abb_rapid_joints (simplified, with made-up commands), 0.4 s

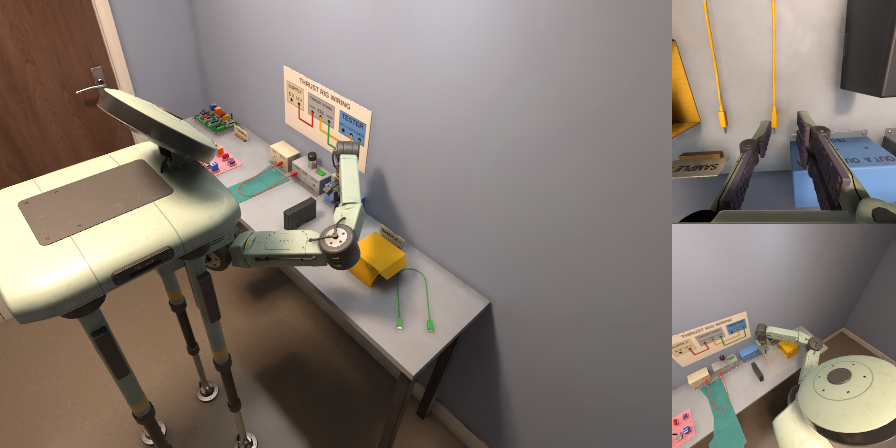R joints 62 104 -76 108 -72 98 -127, 677 -41 76, 0 0 -100, 7 100 0, 33. Torso joints 546. Base. Camera -142 -830 1044, 53 52 -67, 74 -67 5
MoveAbsJ [61.5,103.7,-76.1,108.0,-72.3,98.4,-126.6], v10, fine, tool0;
g_MoveTo 32.5;
Set_torso [546.3];
Set_base [0.0,0.0,0.0];

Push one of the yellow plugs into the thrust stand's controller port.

MoveAbsJ [63.8,102.4,-77.1,109.2,-73.8,97.7,-127.8], v60, fine, tool0;
Set_base [0.1,0.0,0.0];
